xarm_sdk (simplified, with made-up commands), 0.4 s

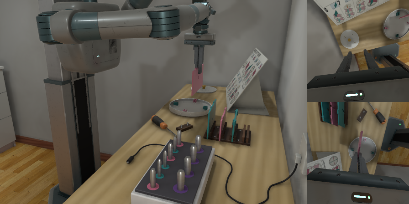R 508 175 209, 0 0 -100, -100 -7 0, 4. L 381 520 270, 0 0 -100, 0 -100 0, 48. Base. Camera 877 -943 456, -45 83 -32, 88 47 -1
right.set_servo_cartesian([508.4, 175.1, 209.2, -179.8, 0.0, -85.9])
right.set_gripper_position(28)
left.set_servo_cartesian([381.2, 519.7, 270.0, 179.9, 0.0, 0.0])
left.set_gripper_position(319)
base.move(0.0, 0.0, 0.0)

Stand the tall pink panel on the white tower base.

right.set_servo_cartesian([467.3, 201.8, 138.4, -179.9, -0.1, -86.4])
right.set_gripper_position(0)
left.set_servo_cartesian([381.3, 519.6, 269.9, 179.9, 0.0, 0.0])
base.move(0.0, 0.1, 0.0)
